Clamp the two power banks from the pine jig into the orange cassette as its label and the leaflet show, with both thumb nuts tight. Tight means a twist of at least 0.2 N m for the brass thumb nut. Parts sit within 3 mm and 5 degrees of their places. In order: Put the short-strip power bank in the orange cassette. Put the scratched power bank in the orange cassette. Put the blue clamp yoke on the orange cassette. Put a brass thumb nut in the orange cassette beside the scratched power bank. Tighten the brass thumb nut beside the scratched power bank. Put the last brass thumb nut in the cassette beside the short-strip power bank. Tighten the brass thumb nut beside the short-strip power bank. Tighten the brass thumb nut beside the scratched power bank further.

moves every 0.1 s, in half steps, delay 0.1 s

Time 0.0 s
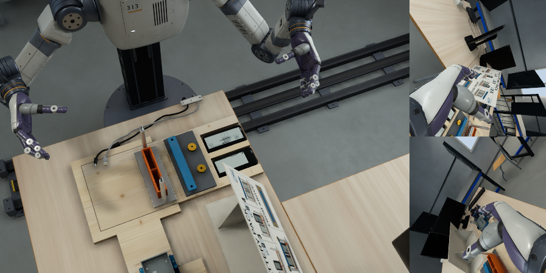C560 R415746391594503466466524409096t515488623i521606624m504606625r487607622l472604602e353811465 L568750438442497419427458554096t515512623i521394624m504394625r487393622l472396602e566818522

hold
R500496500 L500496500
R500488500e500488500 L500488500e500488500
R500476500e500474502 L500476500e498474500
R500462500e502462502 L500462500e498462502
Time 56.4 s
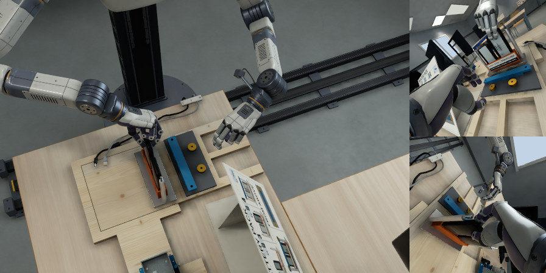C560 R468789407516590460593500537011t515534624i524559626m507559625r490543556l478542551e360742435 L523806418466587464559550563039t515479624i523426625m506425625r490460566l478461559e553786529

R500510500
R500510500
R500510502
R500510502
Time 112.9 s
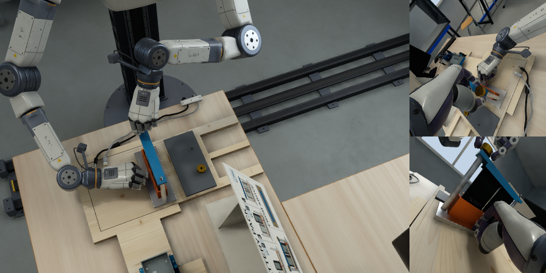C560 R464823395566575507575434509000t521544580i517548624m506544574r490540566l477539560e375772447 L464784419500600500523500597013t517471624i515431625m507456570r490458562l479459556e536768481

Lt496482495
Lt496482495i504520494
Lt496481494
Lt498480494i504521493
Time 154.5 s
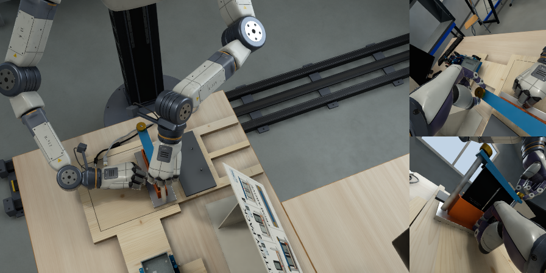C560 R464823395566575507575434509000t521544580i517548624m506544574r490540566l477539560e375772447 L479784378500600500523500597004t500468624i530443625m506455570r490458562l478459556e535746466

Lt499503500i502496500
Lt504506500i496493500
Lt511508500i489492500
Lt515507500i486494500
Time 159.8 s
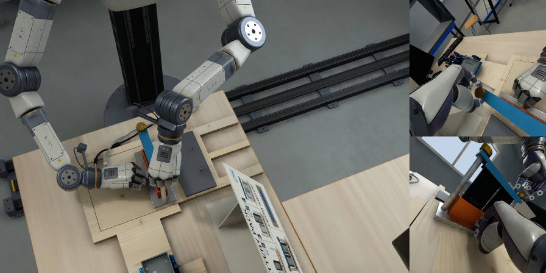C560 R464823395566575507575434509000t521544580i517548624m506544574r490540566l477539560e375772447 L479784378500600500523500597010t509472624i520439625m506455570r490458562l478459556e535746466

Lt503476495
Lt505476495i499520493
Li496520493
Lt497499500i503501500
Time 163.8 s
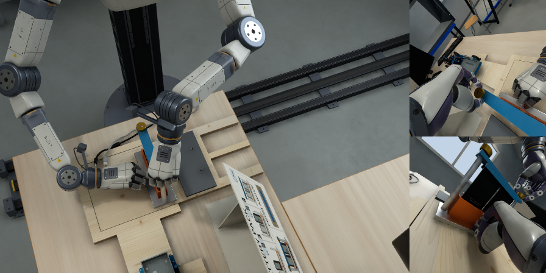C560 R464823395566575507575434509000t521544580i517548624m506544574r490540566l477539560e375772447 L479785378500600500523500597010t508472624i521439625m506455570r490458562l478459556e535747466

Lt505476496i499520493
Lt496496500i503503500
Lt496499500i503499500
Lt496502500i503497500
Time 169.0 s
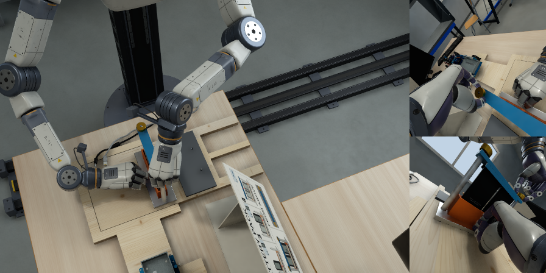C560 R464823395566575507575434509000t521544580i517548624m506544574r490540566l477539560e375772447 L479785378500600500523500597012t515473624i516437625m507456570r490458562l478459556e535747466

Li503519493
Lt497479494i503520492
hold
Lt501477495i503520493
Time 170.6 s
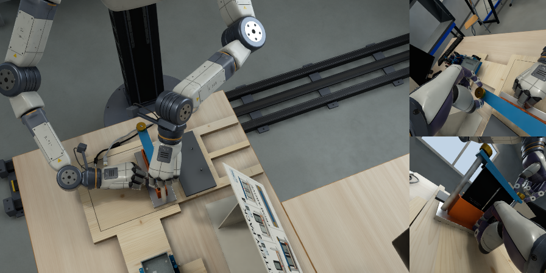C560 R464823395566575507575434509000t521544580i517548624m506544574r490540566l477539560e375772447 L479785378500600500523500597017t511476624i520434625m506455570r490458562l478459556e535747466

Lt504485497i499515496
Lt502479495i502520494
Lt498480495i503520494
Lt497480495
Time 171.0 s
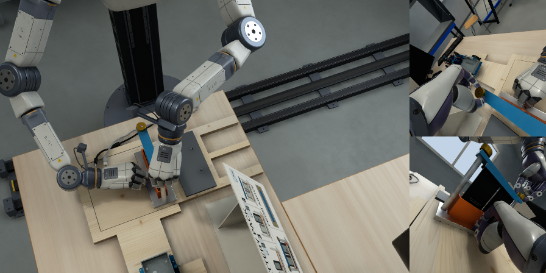C560 R464823395566575507575434509000t521544580i517548624m506544574r490540566l477539560e375772447 L479785378500600500523500597012t515473624i515437625m507456570r490458562l478459556e535747466

Li504520493
Lt499479494i503520492
Lt501478494
Lt502477495i501520492
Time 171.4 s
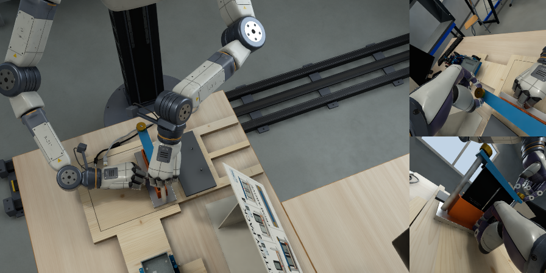C560 R464823395566575507575434509000t521544580i517548624m506544574r490540566l477539560e375772447 L479785378500600500523500597010t508472624i520439625m506455570r490458562l478459556e535747466

Li501520493
Lt505476495
Lt507477496i498520493
Lt498497500i504502500
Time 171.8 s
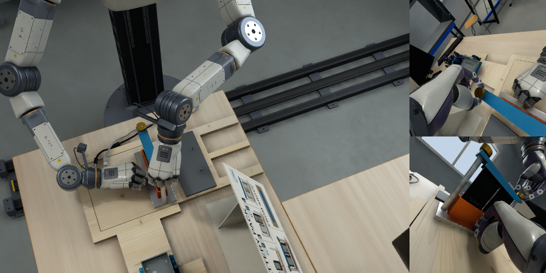C560 R464823395566575507575434509000t521544580i517548624m506544574r490540566l477539560e375772447 L479784378500600500523500597005t503469624i525442625m506455570r490458562l478459556e535747466

Lt496500500i505499500
Lt496502500i504497500
Lt500504500i500495500
Lt507507500i493493500
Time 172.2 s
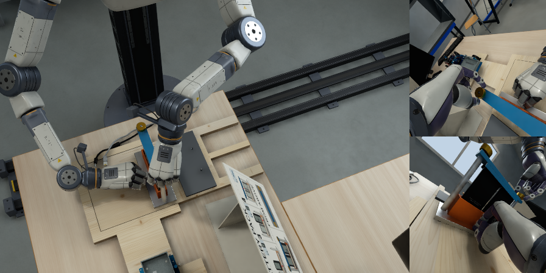C560 R464823395566575507575434509000t521544580i517548624m506544574r490540566l477539560e375772447 L479785378500600500523500597006t499469624i531441625m506455570r490458562l478459556e535747466

Lt513508500i487493500
Lt514506500i486495500
L500504496t510499499i492502499
Lt505489498i497511497
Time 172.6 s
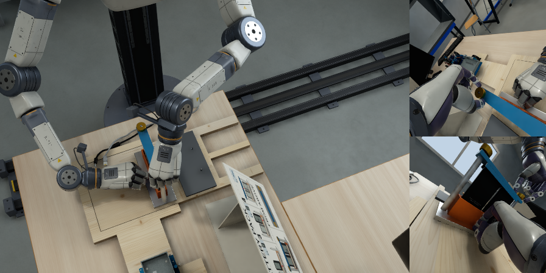C560 R464823395566575507575434509000t521544580i517548624m506544574r490540566l477539560e375772447 L479785378500600500523500597018t513477624i517433625m506455570r490458562l478459556e535747466

Lt503480496i502519495
Lt498479495i503520494
hold
Lt498480494i503520493
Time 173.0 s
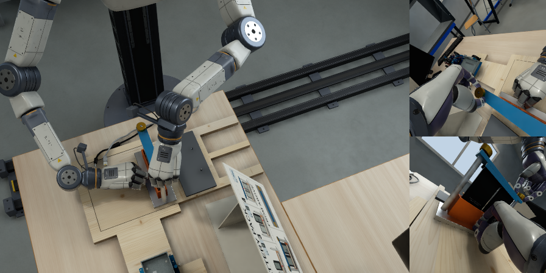C560 R464823395566575507575434509000t521544580i517548624m506544574r490540566l477539560e375772447 L479785378500600500523500597012t514473624i517437625m507456570r490458562l478459556e535747466

Lt499479494
Lt500478494i503520492
Lt500477494
Lt502476495i502520493
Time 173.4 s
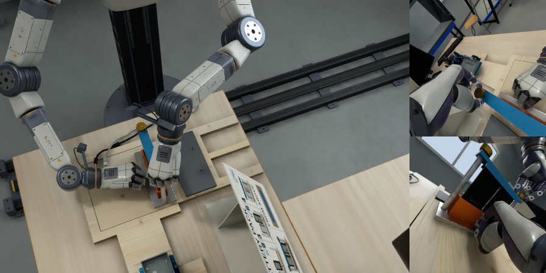C560 R464823395566575507575434509000t521544580i517548624m506544574r490540566l477539560e375772447 L479785378500600500523500597011t509473624i520439625m506455570r490458562l478459556e535747466

Lt503476495i500520493
Li498520493
Lt497496500i503502500
Lt496499500i503500500
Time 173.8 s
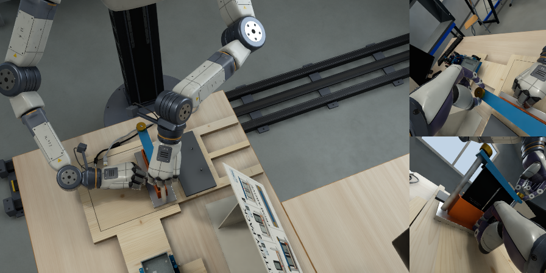C560 R464823395566575507575434509000t521544580i517548624m506544574r490540566l477539560e375772447 L479785378500600500523500597005t503469624i527442625m506455570r490458562l478459556e535747466

Lt496501500i505498500
Lt498502500i502497500
Lt504505500i497494500
Lt511507500i490493500
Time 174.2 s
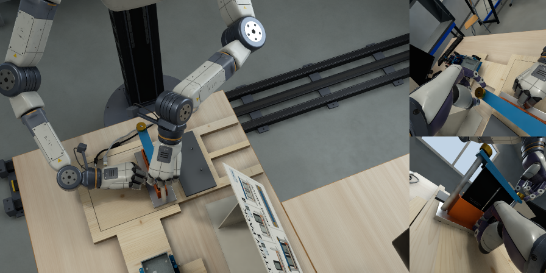C560 R464823395566575507575434509000t521544580i517547624m506544574r490540566l477539560e375772447 L479785378500600500523500597008t499470624i531440625m506455570r490458562l478459556e535747466

Lt515507500i486494500
Lt512502499i489498499
Lt507493498i495507498
Lt503483497i500516496
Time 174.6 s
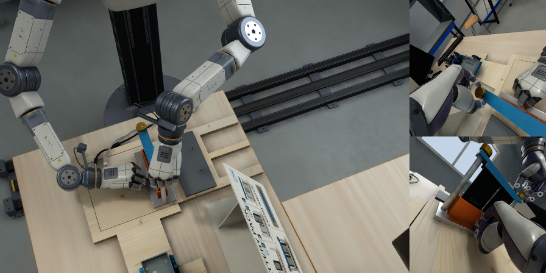C560 R464823395566575507575434509000t521544580i517548624m506544574r490540566l477539560e375772447 L479785378500600500523500597016t514476624i517434625m506455570r490458562l478459556e535747466

Lt502479495i502520494
Lt498480495i503519494
Li503519493
Lt498480494i504520493
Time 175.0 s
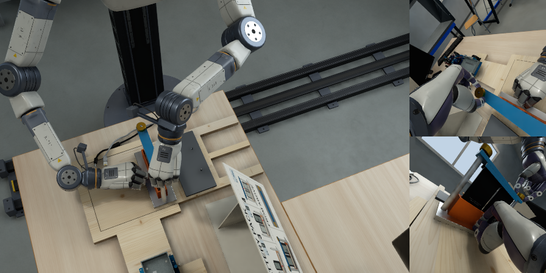C560 R464823395566575507575434509000t521544580i517548624m506544574r490540566l477539560e375772447 L479785378500600500523500597011t513473624i517438625m507456570r490458562l478459556e535747466

Lt499479495
Lt500477495
Lt502477495i501520493
Lt503476495
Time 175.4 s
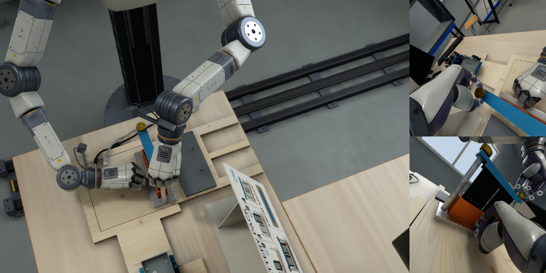C560 R464823395566575507575434509000t521544580i517548624m506544574r490540566l477539560e375772447 L479785378500600500523500597010t507472624i521439625m506455570r490458562l478459556e535747466

Li499520493
Lt507477496i496519493
Lt498498500i503500500
Lt496501500i503497500
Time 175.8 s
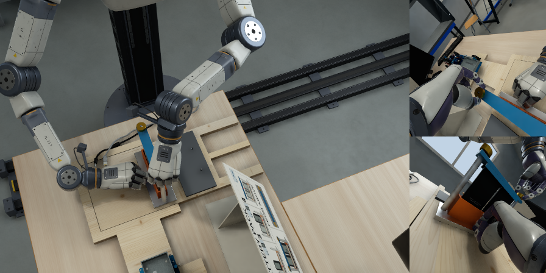C560 R464823395566575507575434509000t521544580i517548624m506544574r490540566l477539560e375772447 L479785378500600500523500597002t501467624i529445625m506455570r490458562l478459556e535747466

Lt497503500i503496500
Lt502505500i499494500
Lt508507500i492492500
Lt514507500i487493500
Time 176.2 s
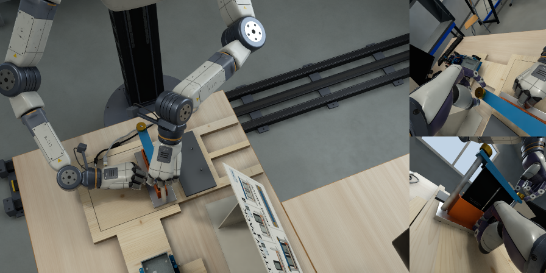C560 R464823395566575507575434509000t521544580i517548624m506544574r490540566l477539560e375772447 L479785377500600500523500597009t500471624i530439625m506455570r490458562l478459556e535747466

Lt513505500i487495500
Lt509497499i493503499
Lt504487497i498513497
Lt503480495i502520495
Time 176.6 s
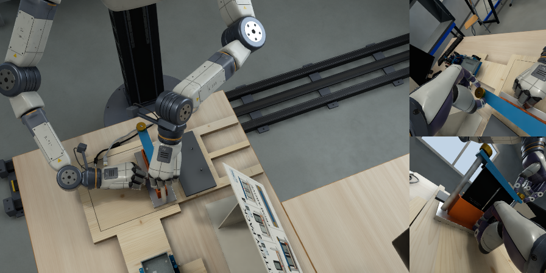C560 R464823395566575507575434509000t521544580i517548624m506544574r490540566l477539560e375772447 L479785378500600500523500597015t515475624i516435624m506456570r490458562l478459556e535747466

Lt498480495i502520494
Li503519494
Lt498480495i503519493
Lt499479495i504519493
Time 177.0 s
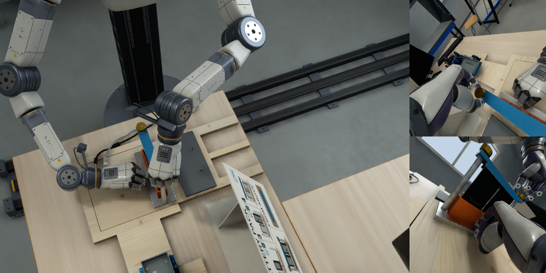C560 R464823395566575507575434509000t521544580i517548624m506544574r490540566l477539560e375772447 L479785378500600500523500597012t512473624i516438625m507456570r490458562l478459556e535747466

Lt500478495i503520493
Lt501477495i503520493
Lt502476495
Li500520493
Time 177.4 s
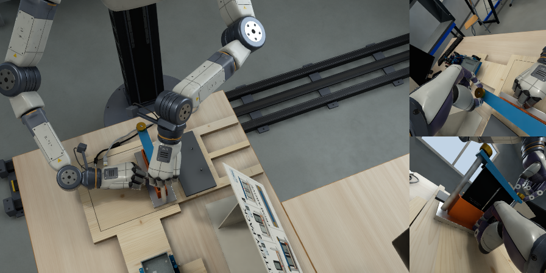C560 R464823395566575507575434509000t521544580i517548624m506544574r490540566l477539560e375772447 L479784378500600500523500597009t507471625i523440625m506455570r490458562l478459556e535747466

Lt506477495i498520493
Lt497497500i503502500
Lt497500500i503498500
Lt497502500i503496500
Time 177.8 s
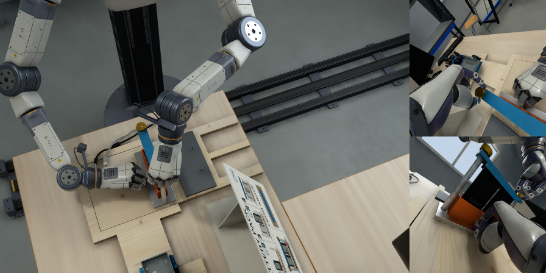C560 R464823395566575507575434509000t521544580i517548624m506544574r490540566l477539560e375772447 L479785378500600500523500597004t500468624i529443625m506455570r490458562l478459556e535747466

Lt500503500i501496500
L500504496t506506500i495493500
Lt512508500i488493500
Lt515507500i486494500
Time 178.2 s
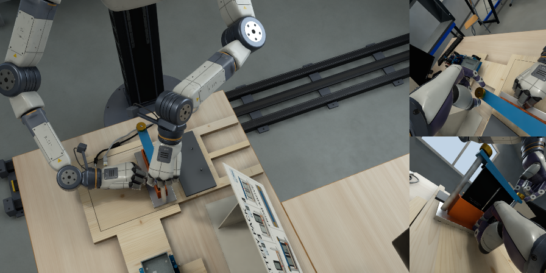C560 R464823395566575507575434509000t521544580i517548624m506544574r490540566l477539560e375772447 L479785378500600500523500597011t503472624i528437625m506455570r490458562l478459556e535747466

Lt510501500i490500500
Lt506491498i496509498
Lt503481496i501518495
Lt502479495i502520494
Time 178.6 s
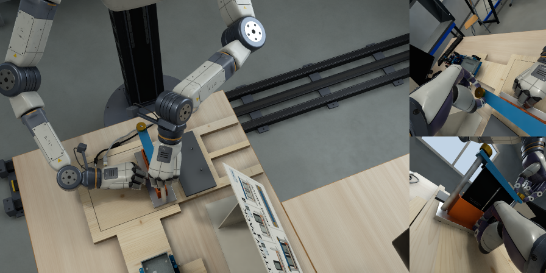C560 R464823395566575507575434509000t521544580i517548624m506544574r490540566l477539560e375772447 L479785378500600500523500597013t515474624i516436625m506456570r490458562l478459556e535747466

Lt498480495i503520494
Li503520493
Lt498480494i504520492
Lt499478494i504520492
hold
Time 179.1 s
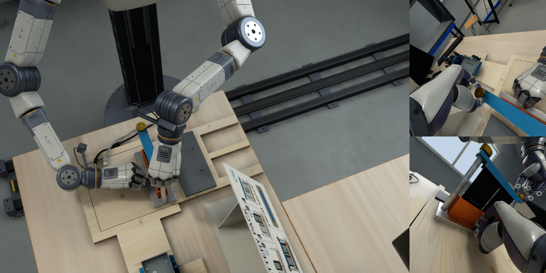C560 R464823395566575507575434509000t521544580i517548624m506544574r490540566l477539560e375772447 L479785378500600500523500597011t512473624i516438625m507455570r490458562l478459556e535747466

Lt501477495i502520493
Lt503477495i500520493
Lt504477496i498520493
Lt507477496i496519493
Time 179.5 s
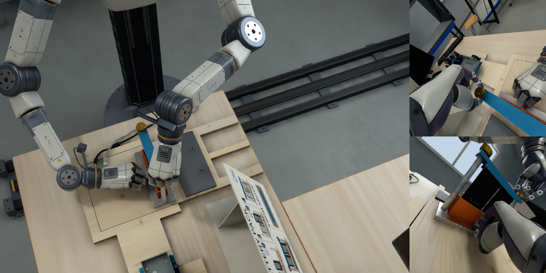C560 R464823395566575507575434509000t521544580i517548624m506544574r490540566l477539560e375772447 L479785378500600500523500597007t505470624i525441625m506455570r490458562l478459556e535747466

Lt497499500i503500500
Lt496501500i505498500
Lt497503500i503496500
Lt503505500i498494500
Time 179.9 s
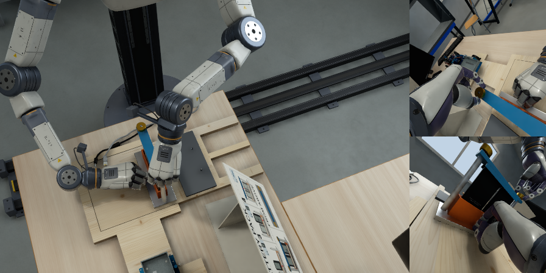C560 R464823395566575507575434509000t521544580i517547624m506544574r490540566l477539560e375772447 L479785378500600500523500597005t499469624i530442625m506455570r490458562l478459556e535747466

Lt510507500i491493500
Lt514507500i486493500
Lt512504500i488497500
Lt508496499i494505499
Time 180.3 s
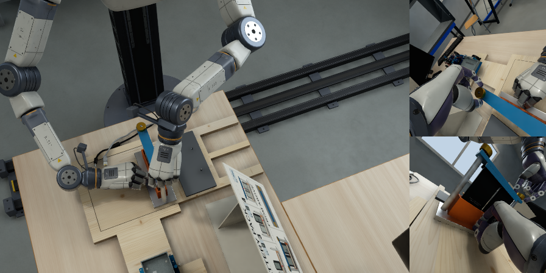C560 R464823395566575507575434509000t521544580i517548624m506544574r490540566l477539560e375772447 L479785378500600500523500597015t508475625i522434625m506455570r490458562l478459556e535747466

Lt504485497i499515496
Lt502479495i502520494
Lt498480495i503520494
Li504520493
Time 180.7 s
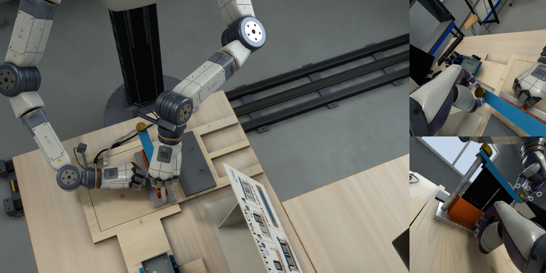C560 R464823395566575507575434509000t521544580i517548624m506544574r490540566l477539560e375772447 L479785378500600500523500597012t515473624i515437625m507456570r490458562l478459556e535747466

Lt498480494
Lt499479494i503520492
Lt501478494i503520492
Lt502477495i503520493
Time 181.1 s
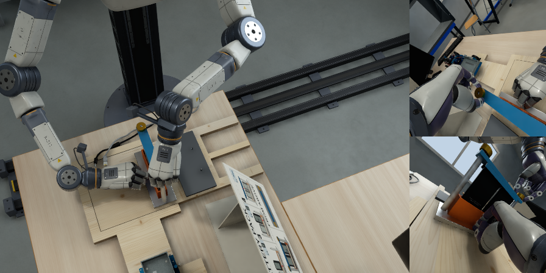C560 R464823395566575507575434509000t521544580i517548624m506544574r490540566l477539560e375772447 L479785378500600500523500597011t510473624i518438625m506455570r490458562l478459556e535747466

Lt503477495i501520493
Lt505477496i498520493
hold
Lt498498500i503501500
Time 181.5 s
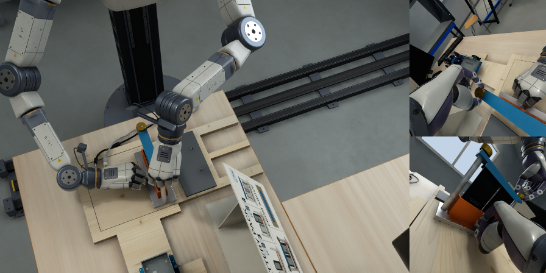C560 R464823395566575507575434509000t521544580i517548624m506544574r490540566l477539560e375772447 L479785378500600500523500597005t503469624i526442625m506455570r490458562l478459556e535747466

Lt497502500i503498500
Lt497503500i503497500
Lt501504500i500495500
L500504496t507507500i494493500
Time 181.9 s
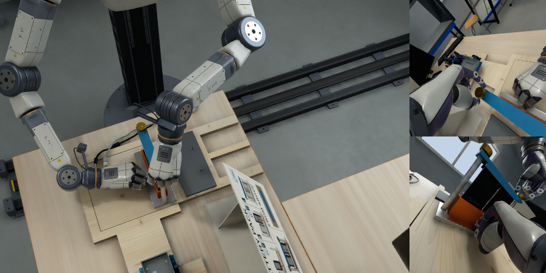C560 R464823395566575507575434509000t521544580i517548624m506544574r490540566l477539560e375772447 L479785378500600500523500597005t499469624i531442625m506455570r490458562l478459556e535747466

Lt513508500i488492500
Lt514506500i486495500
Lt510499499i491501499
Lt505489498i497511498
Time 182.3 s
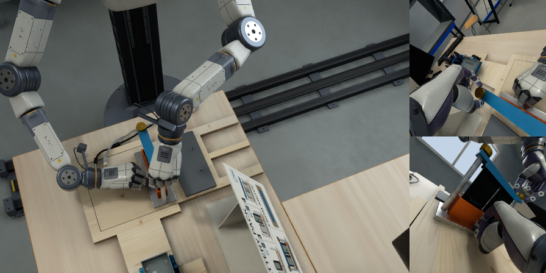C560 R464823395566575507575434509000t521544580i517548624m506544574r490540566l477539560e375772447 L479785378500600500523500597017t511476624i520433625m506455570r490458562l478459556e535747466

Lt502480496i501519495
Lt498480495i503521494
Lt497480495
Li504520493
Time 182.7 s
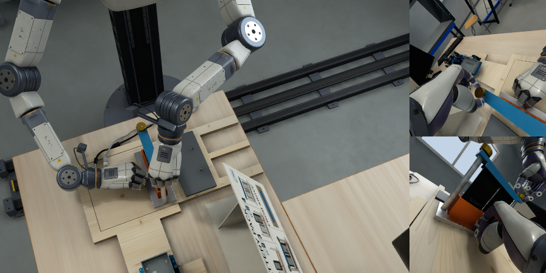C560 R464823395566575507575434509000t521544580i517548624m506544574r490540566l477539560e375772447 L479785378500600500523500597012t515473624i515437625m507456570r490458562l478459556e535747466

Lt499479494
Lt501478494i503520492
Lt502477495
Li501520492
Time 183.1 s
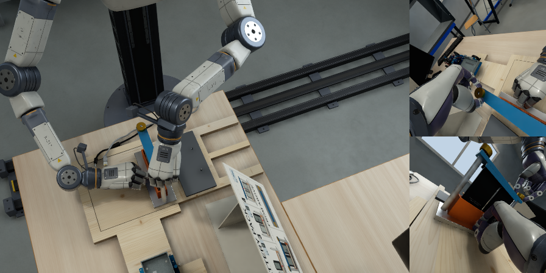C560 R464823395566575507575434509000t521544580i517548624m506544574r490540566l477539560e375772447 L479785378500600500523500597010t508472624i520438625m506455570r490458562l478459556e535747466

Lt505477496i498520493
Li496520493
Lt498498500i502502500
Lt497500500i503499500
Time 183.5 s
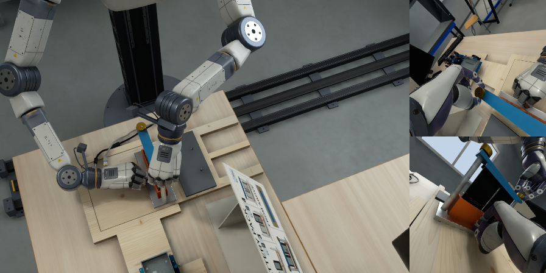C560 R464823395566575507575434509000t521544580i517548624m506544574r490540566l477539560e375772447 L479785378500600500523500597003t502468624i527443625m506455570r490458562l478459556e535747466

Lt496502500i504498500
Lt499502500i502497500
Lt504506500i496494500
Lt511508500i490492500
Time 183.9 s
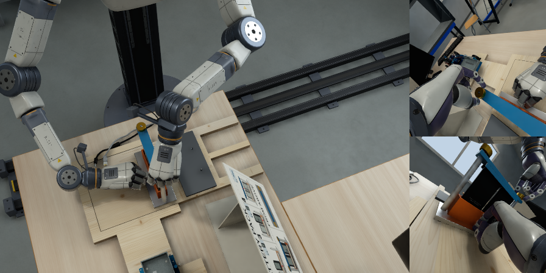C560 R464823395566575507575434509000t521544580i517548624m506544574r490540566l477539560e375772447 L479785378500600500523500597007t499470624i531440625m506455570r490458562l478459556e535747466

Lt514507500i486493500
Lt512502500i489498500
Lt507493499i495508498
Lt504483497i500517496
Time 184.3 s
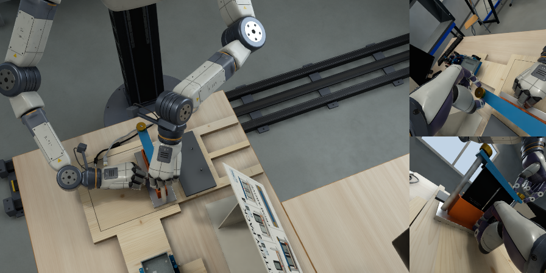C560 R464823395566575507575434509000t521544580i517548624m506544574r490540566l477539560e375772447 L479785378500600500523500597017t513477624i517433625m506455570r490458562l478459556e535747466

Lt502479495i502520494
Lt498480495i503520494
Li504520493
Lt498479494
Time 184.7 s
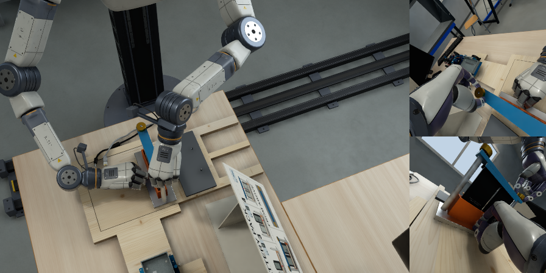C560 R464823395566575507575434509000t521544580i517548624m506544574r490540566l477539560e375772447 L479785378500600500523500597012t514473624i515437625m507456570r490458562l478459556e535747466

Lt499478494i503520492
Lt500477494i502520492
Lt501477495
Lt503476495i500520493
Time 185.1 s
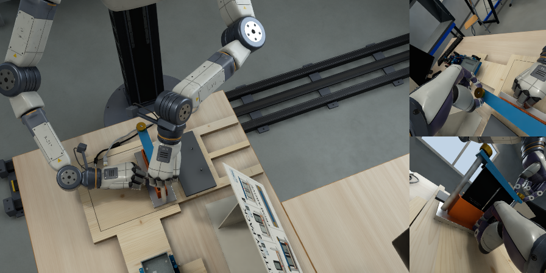C560 R464823395566575507575434509000t521544580i517548624m506544574r490540566l477539560e375772447 L479785378500600500523500597010t508472624i521439625m506455570r490458562l478459556e535747466

Li498520493
hold
Lt498498500i503501500
Lt496501500i504498500
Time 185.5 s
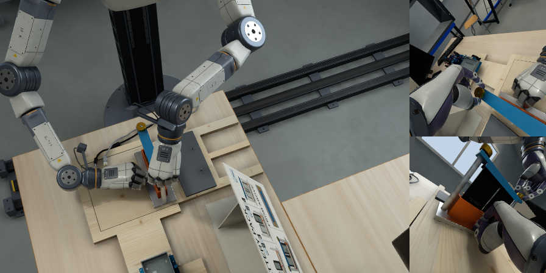C560 R464823395566575507575434509000t521544580i517548624m506544574r490540566l477539560e375772447 L479785378500600500523500597004t502468624i527443625m506455570r490458562l478459556e535747466

Lt497502500i504497500
Lt501504500i499495500
Lt508507500i492493500
Lt514508500i487493500
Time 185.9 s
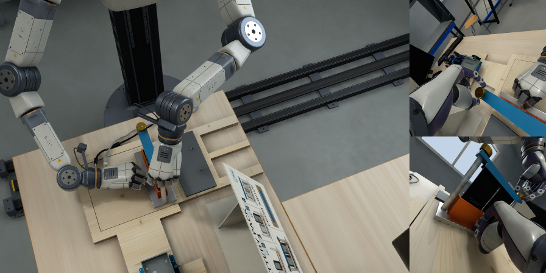C560 R464823395566575507575434509000t521544580i517548624m506544574r490540566l477539560e375772447 L479785378500600500523500597007t499470624i531440625m506455570r490458562l478459556e535747466

Lt514506500i487495500
Lt509497499i493503499
Lt504487498i498513497
Lt502479495i502520494
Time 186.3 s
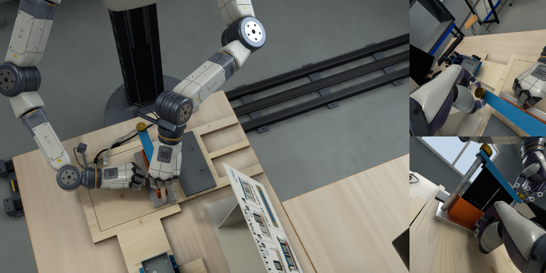C560 R464823395566575507575434509000t521544580i517548624m506544574r490540566l477539560e375772447 L479785378500600500523500597017t515476624i516434625m506456570r490458562l478459556e535747466

Lt498480495i503520494
Lt498480495
Li503520493
Lt499479494
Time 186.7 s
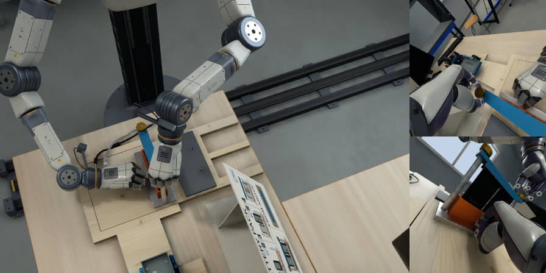C560 R464823395566575507575434509000t521544580i517548624m506544574r490540566l477539560e375772447 L479785378500600500523500597011t513473624i517438625m506456570r490458562l478459556e535747466

Lt500478494i503520492
Lt501477495
Lt502476495i502521493
hold
